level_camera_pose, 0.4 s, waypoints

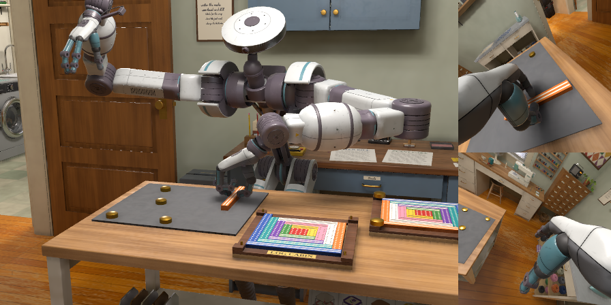R -489 125 1848, 0 100 0, -46 0 -89, 119, tips 21 -14 152, 30 130 154, 6 130 155. L 6 507 1570, -4 100 1, 97 4 -24, 6, tips 24 -38 133, 27 -75 135, 9 -54 90. Base. Camera 1383, 0 23 97, 100 1 0
R378531712500600500454500411119t500500500i500500500m500500500 L501627643496600501597504476006t500500500i500500500m500500500 B500500500

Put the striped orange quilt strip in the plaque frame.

L501625643496600501597504476000t500494498i501507497m500500497
